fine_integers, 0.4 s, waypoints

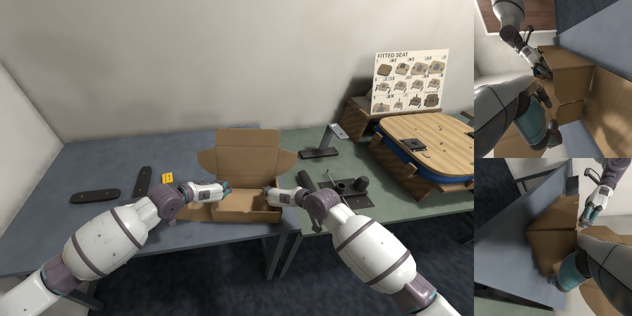R 684 -112 31, 76 0 -65, -2 100 -2, 3, tips 22 48 153, 30 71 152, 6 72 153. L 666 138 89, 87 -1 -49, 1 100 -1, 17, tips 24 -32 133, 26 -84 135, 9 -55 96. Base. Head 5 44. Camera 147 7 740, 72 6 -69, 9 -100 0
68391,-11232,3069,-335,22785,-118,338,2182,4774,15266,2958,7119,15178,571,7185,15334,66601,13787,8932,55,20815,-122,1688,2436,-3209,13344,2555,-8383,13532,868,-5492,9613,0,0,0,859,7680

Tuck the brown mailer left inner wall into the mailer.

68339,-11091,1874,-433,21970,-13,0,2606,8057,13762,2971,5866,14699,635,6366,14955,65739,18347,12875,135,24584,-1177,1620,2438,-3194,13343,2538,-8329,13536,867,-5439,9355,-16,-4,2,862,7680
